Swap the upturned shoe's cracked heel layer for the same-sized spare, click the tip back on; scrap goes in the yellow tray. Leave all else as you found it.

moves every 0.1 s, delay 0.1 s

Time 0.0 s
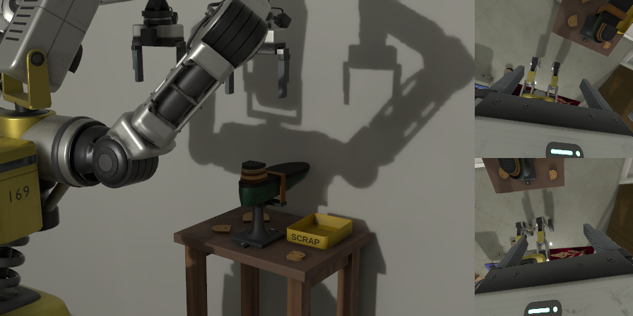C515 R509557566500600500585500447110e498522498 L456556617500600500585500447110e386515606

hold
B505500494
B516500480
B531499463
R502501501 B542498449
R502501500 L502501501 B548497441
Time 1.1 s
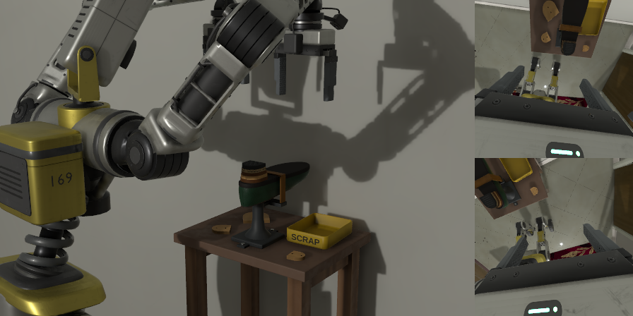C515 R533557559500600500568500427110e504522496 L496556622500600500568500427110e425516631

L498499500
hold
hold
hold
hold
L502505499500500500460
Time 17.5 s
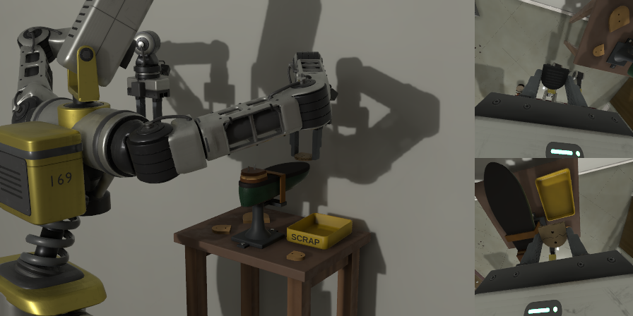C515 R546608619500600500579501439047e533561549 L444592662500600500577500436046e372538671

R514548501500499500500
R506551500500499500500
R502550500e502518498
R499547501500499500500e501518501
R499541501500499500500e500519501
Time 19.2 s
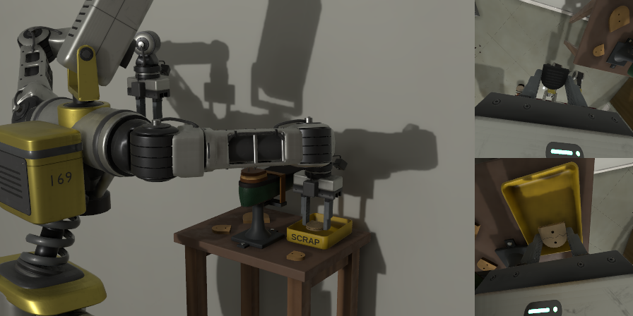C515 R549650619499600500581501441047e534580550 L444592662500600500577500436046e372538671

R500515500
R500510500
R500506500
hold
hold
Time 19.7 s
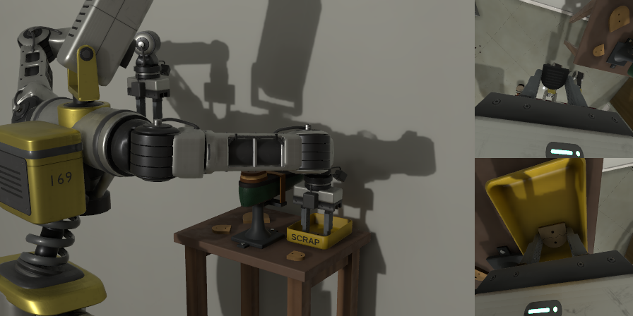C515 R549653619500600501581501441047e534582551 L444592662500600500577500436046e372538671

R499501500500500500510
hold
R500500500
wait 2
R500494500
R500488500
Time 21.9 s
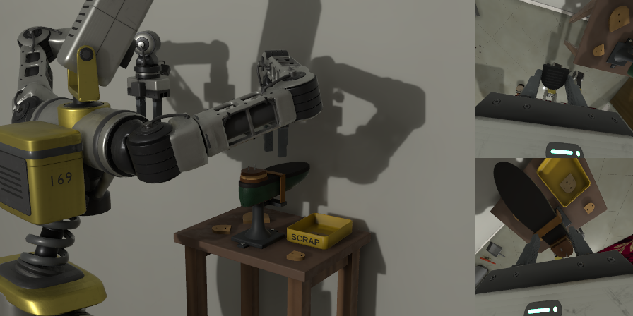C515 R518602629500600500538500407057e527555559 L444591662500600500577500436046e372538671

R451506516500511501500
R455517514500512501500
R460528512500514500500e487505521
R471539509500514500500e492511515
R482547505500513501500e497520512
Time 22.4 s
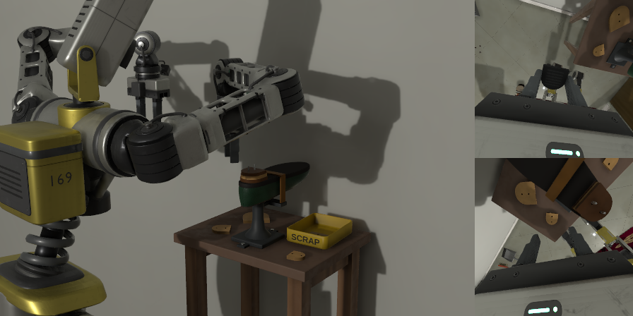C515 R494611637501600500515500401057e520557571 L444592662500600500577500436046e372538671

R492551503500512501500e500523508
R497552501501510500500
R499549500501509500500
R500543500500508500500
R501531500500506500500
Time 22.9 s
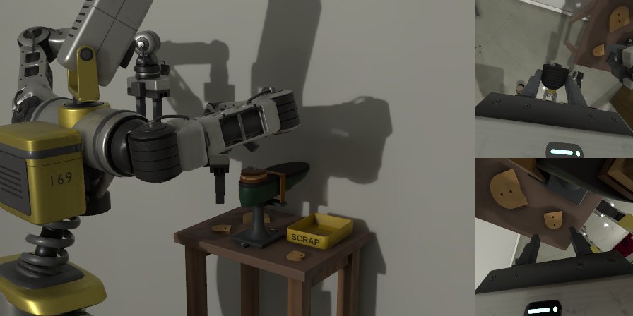C515 R490641639500600500493500400057e520570575 L444592662500600500577500436046e372538671

R500518500500504500500
R500508500
hold
hold
hold
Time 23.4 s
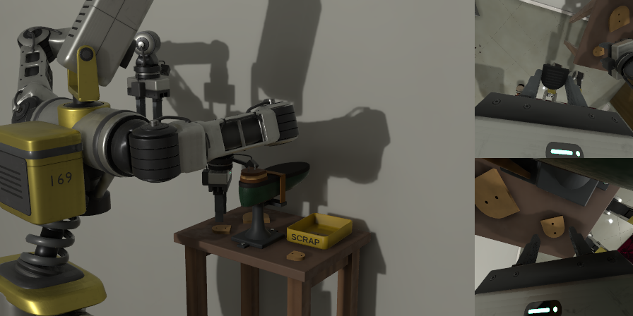C515 R490646639500600500489500401057e520573576 L444592662500600500577500436046e372538671

hold
R501504500500500500509
R501510500
R501515500
R501517500
R501515500
R500511500
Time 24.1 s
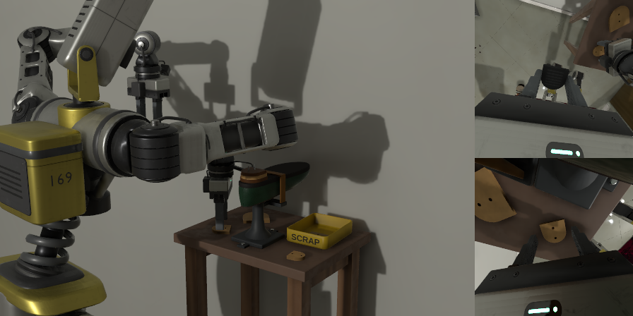C515 R491653638500600500489500401066e520577576 L444592662500600500577500436046e372538671

hold
hold
R501500500
hold
R500500500500500500478
hold
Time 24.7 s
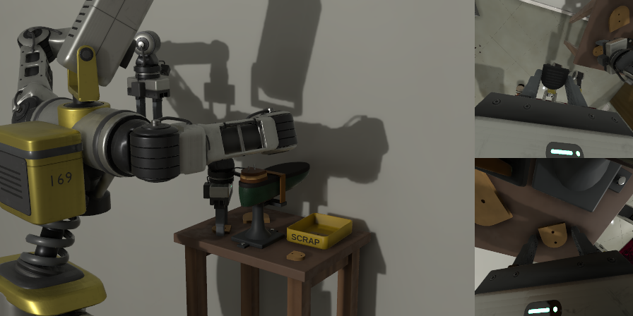C515 R491655639500600500489500401051e520578576 L444592662500600500577500436046e372538671

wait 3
R500500500500500500496
hold
hold
R500495500
R500490500
R500483500501497500500
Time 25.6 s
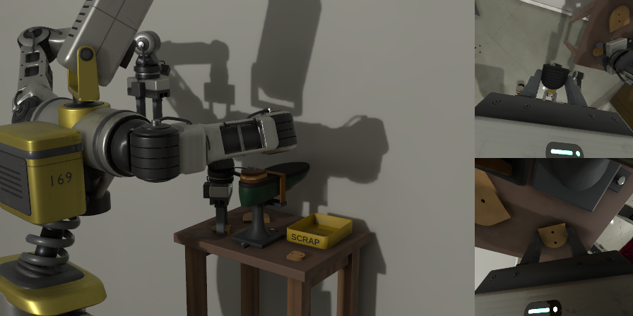C515 R491653639500600500489500401047e520577576 L444592662500600500577500436046e372538671

R500475500500492500500
R501465500500488500500
R500457500500485500500
R500452499500483500500
R500450499499482500500
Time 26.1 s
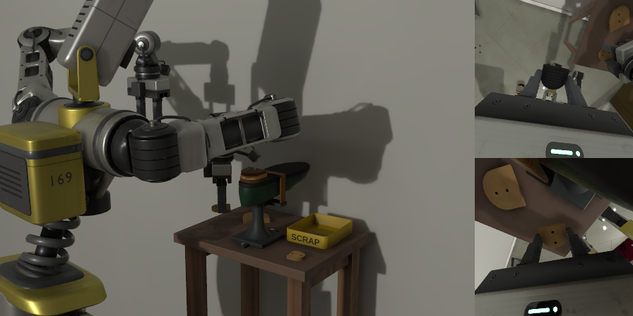C515 R491635639500600501510501400047e521566573 L444592662500600500577500436046e372538671

R501450499499481500500
R503450497500481500500
R508452492500479500500e502476488
R514457485500477500500
R523470476500478500500
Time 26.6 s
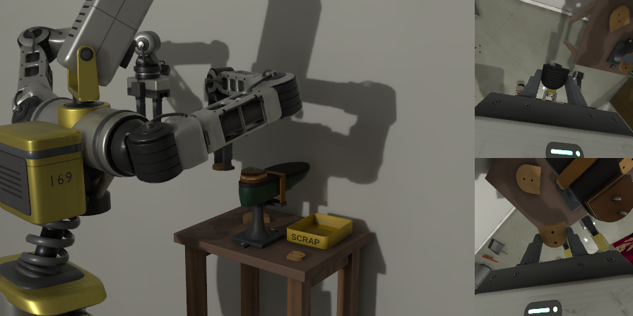C515 R493607636500600501547501412047e522554568 L444591662500600500577500436046e372538671

R530483469500479500500
R531493469500481500500
R527499472499485499500
R519503480499490499500
R511504489500493500500
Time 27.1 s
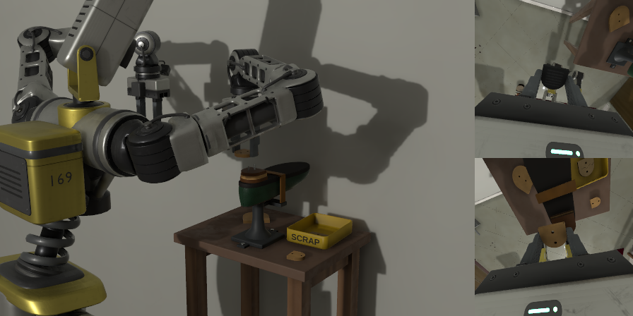C515 R508601619500600501575500434047e531555551 L444592662500600500577500436046e372538671

hold
R501500499
R500500500
hold
hold
R500501500
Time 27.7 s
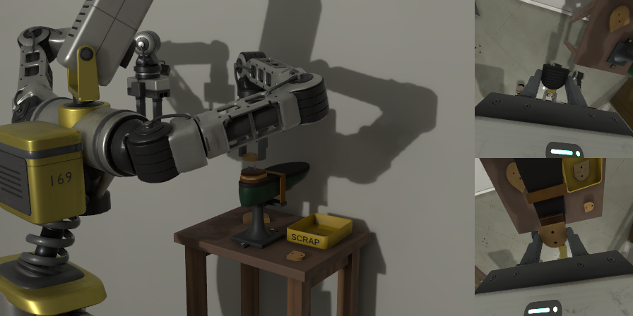C515 R509602618500600501577501436047e532556550 L444592662500600500577500436046e372538671

R500503500499500500500
R500505500
R500506501
R500506500
R500506500
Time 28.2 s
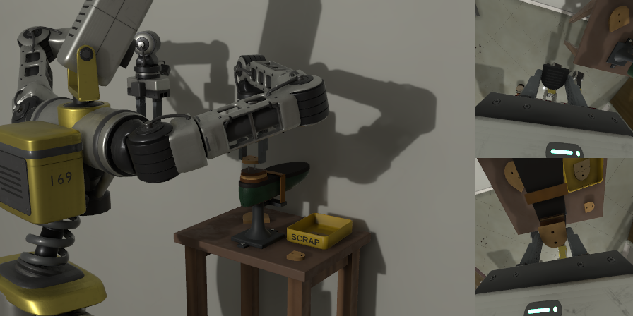C515 R509604618500600500577500436047e532557550 L444592662500600500577500436046e372538671

R500506500
R500505500
R500505500
R500505500
R500505500
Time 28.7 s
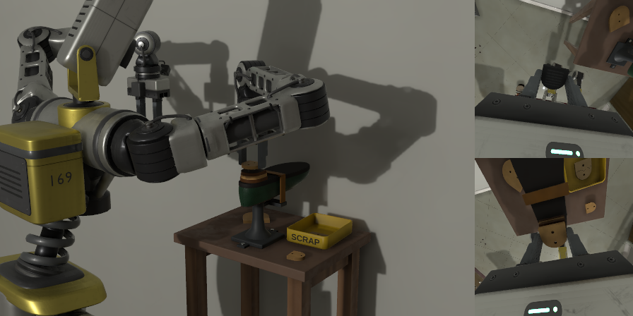C515 R509607618500600500577500436047e532559550 L444592662500600500577500436046e372538671

R500506500
R500505500
hold
R500501500
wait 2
R500501500500500500518
hold
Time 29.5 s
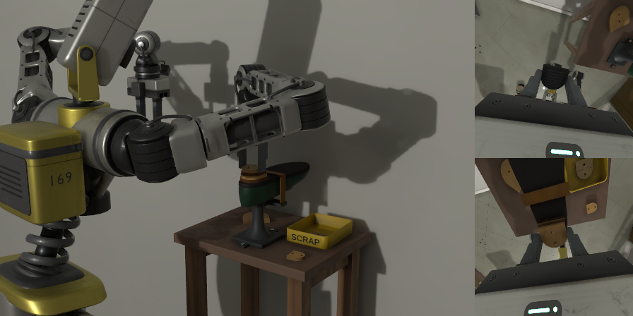C515 R509609618500600500577500436047e532560550 L444592662500600500577500436046e372538671

hold
hold
L502500499
L506500496
R500498500 L513501491
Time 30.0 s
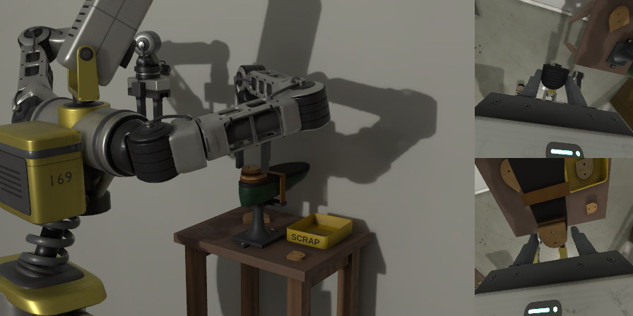C515 R509609618500600500577500436065e532560550 L445592661500600500577500436046e374538671

R500493500 L524503485
R501487498 L533504479
R504480494e499488493 L540504474e543485492
R507477486 L543504472e546486488
R512482474 L544503472500500499500e547490487
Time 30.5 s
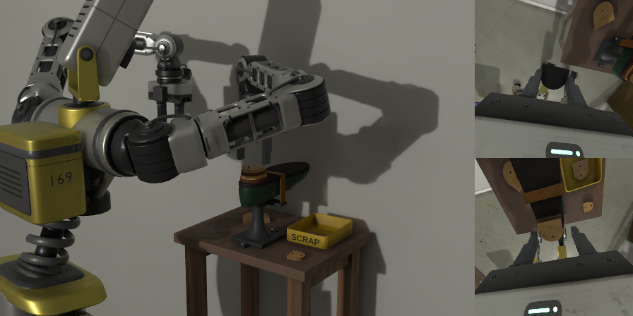C515 R511601615500600500577500436065e532555547 L463594649499600500577501436046e394531668

R517490464 L544504472e547494486
R521493458 L544504472e547497484
R521492456 L544504472e546501481
R521492456 L543505472e545504478
R521492456 L543505472e543506476
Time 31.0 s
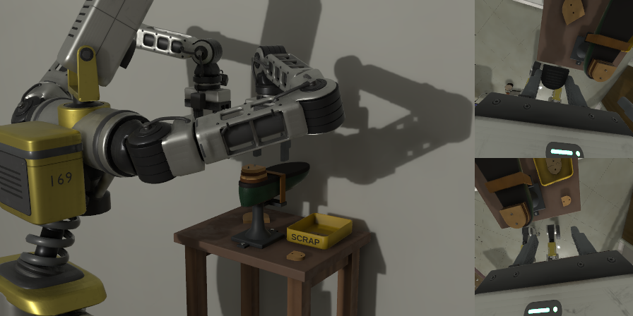C515 R521596592500600500577500436065e535557523 L487596633500600500577500436046e420530657

R521492456 L543504473e542508474
R521493457 L542504474e539511473
R519493461 L537507476
R515494468 L528510482
R510496478 L515512491
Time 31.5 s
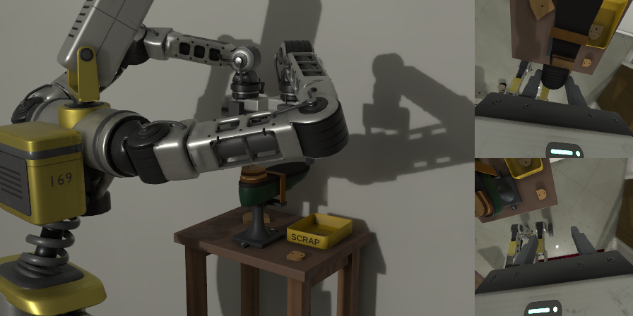C515 R532592568500600500577500436065e532562502 L509600618500600500577500436046e440537643

R506498487 L505511498
L500506501
hold
hold
hold
hold
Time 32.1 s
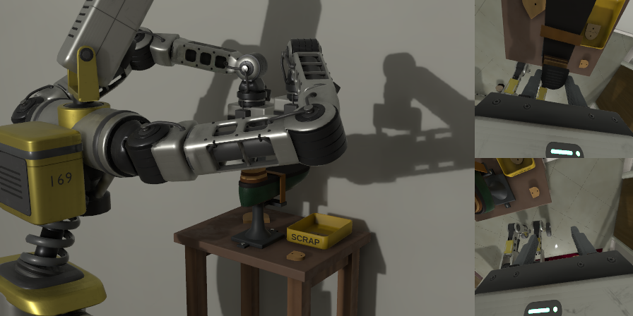C515 R533591566500600500577500436065e531562499 L509603618500600500577500436046e442538642

L500504500
L500507501
L500508501
L500508500
L500508500
L500507500
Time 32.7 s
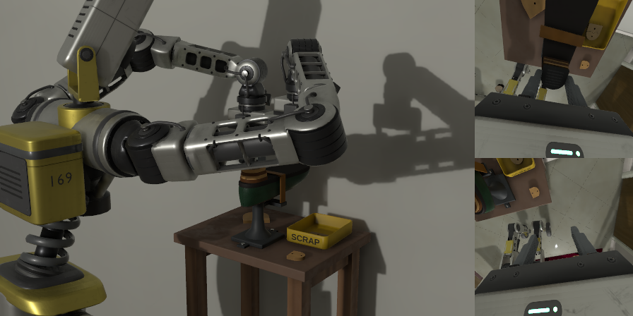C515 R533591566500600500577500436065e531562499 L509606618500600500577500436046e442540643

L500509500
R501500500 L500512500
L500515500
L500517500500500501500
hold
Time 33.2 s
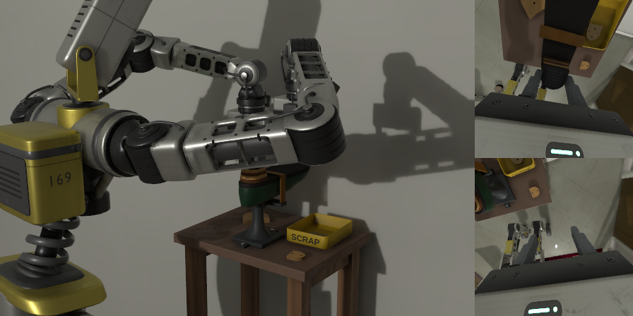C515 R532591566500600500577500436065e531562499 L509606618501600500577499436046e442540643

L500517500
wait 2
L500514500
L500511500
L500507500
L500503500
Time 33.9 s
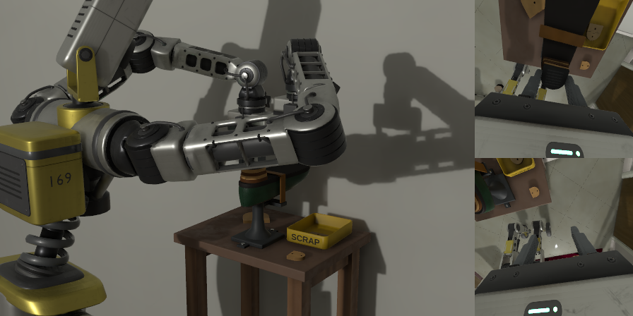C515 R533591566500600500577500436065e531563499 L509607618500600500577500437046e443540643

L500500500
L500498500
L500497500
hold
hold
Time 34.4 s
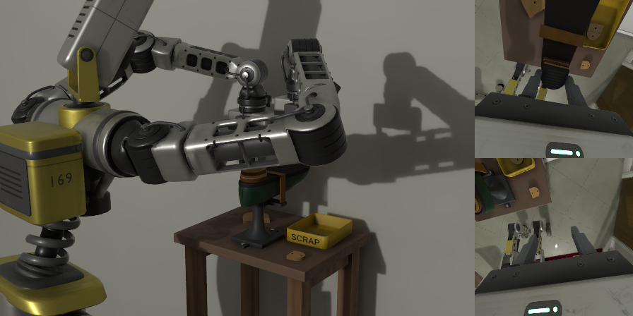C515 R533591566500600500577500436065e531562499 L509606618500600500577500436046e443540643

L500500500500500500531
L500501500e499497498
hold
L500500500
L500495500
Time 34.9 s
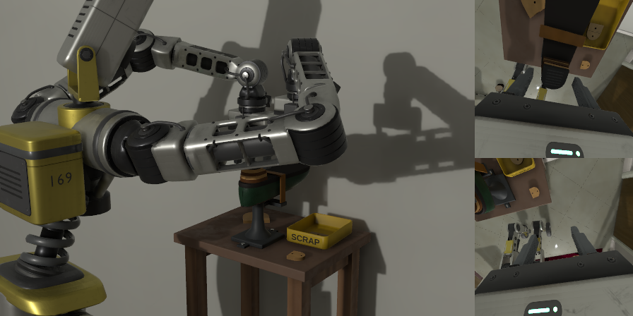C515 R533591566500600500577500436065e531562499 L509606618500600500577500436077e442540643

L499488500
L497477499
L494468497
L485465492
L476467488
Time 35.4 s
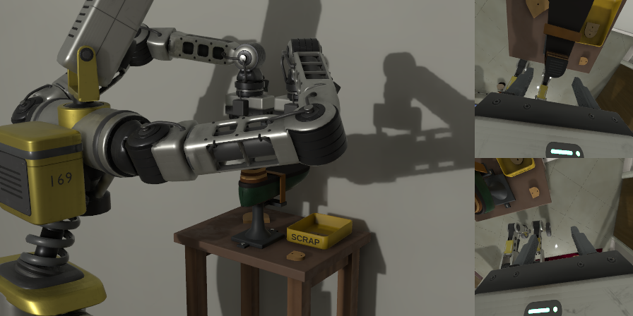C515 R533591566500600500577500436065e531562499 L504591616500600500577500436077e438534642

L473470486
L475474487e479479499
L481481490
L488489494
L495496498
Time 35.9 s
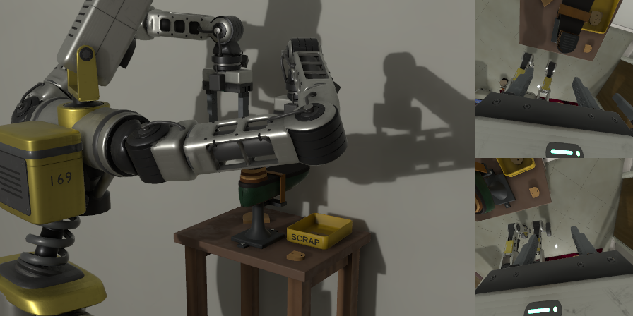C515 R533591566500600500577500436065e531562499 L494580611500600500577500436077e429524642

hold
L500500500500500500500
hold
hold
hold
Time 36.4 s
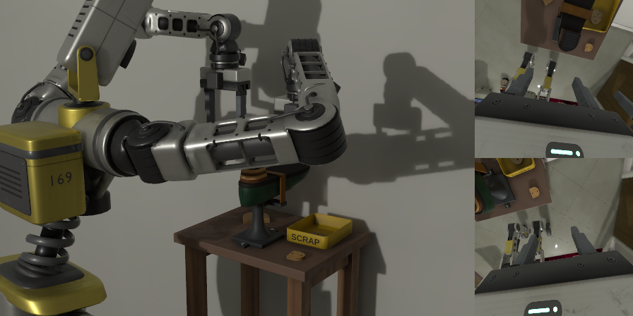C515 R533591566500600500577500436065e531562499 L494580611500600500577500436077e429524642

hold
hold
hold
hold
hold
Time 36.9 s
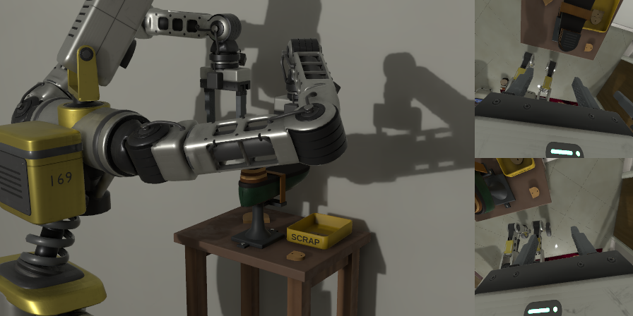C515 R533591566500600500577500436065e531562499 L494580611500600500577500436077e429524642

done
